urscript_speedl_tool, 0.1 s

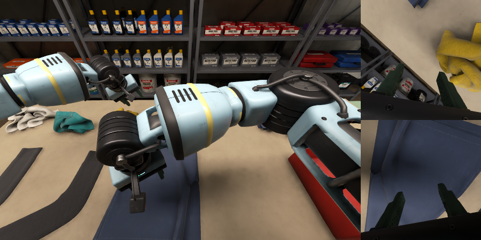R -87 397 150, 6 100 4, -87 7 -49, 61. L -208 390 511, 14 88 45, -85 34 -39, 60. Base. Head 0 46. Camera 1343, 0 72 70, 100 0 0

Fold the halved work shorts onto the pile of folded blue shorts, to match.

speedl(in_tool([-0.028, -0.137, -0.003, -0.13, -0.01, 0.48]), a=5) # right
rq_move(115) # right
speedl(in_tool([0.026, -0.010, -0.001, -0.06, 0.18, -0.31]), a=5) # left
rq_move(116) # left
set_base([0.000, 0.000, 0.00])
set_head([0.00, 0.00])
